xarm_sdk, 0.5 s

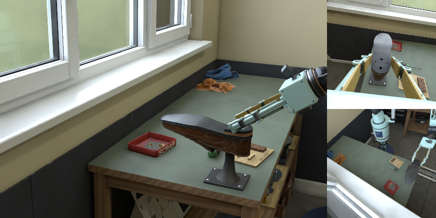R 609 597 989, 78 -22 -58, -27 -96 0, 76. Base. Camera 692 1876 1429, 12 -94 -31, -99 -13 2
arm.set_servo_cartesian([609.3, 597.0, 989.3, 180.0, -54.4, -15.5])
arm.set_gripper_position(366)
base.move(0.0, 0.0, 0.0)

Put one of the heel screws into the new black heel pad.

arm.set_servo_cartesian([609.3, 596.9, 989.3, 180.0, -54.4, -15.6])
arm.set_gripper_position(443)
base.move(0.0, 0.1, 0.0)
